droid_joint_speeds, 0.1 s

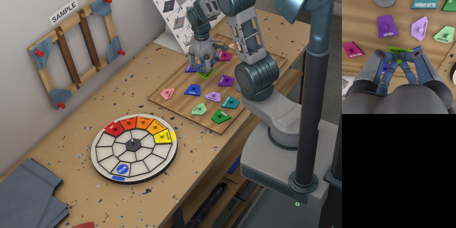R joints 17 4 14 122 0 44 -72, 520 -170 92, 0 0 -100, 64 77 0, 9, tips 0 -13 157, 13 0 157, 0 15 156, -15 0 156. Torso joints 577. Base. Camera -376 1017 1388, 48 -50 -72, -80 -58 -13

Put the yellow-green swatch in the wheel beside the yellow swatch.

[-0.42, -0.15, -0.34, 0.50, 0.00, -0.18, 0.37, 1.00, 0.000, 0.000, 0.000, 0.000, 0.000, 0.000, 0.000, 0.000, 0.000, 0.000, 0.000, 0.000, 0.001, 0.000, 0.000, 0.00]
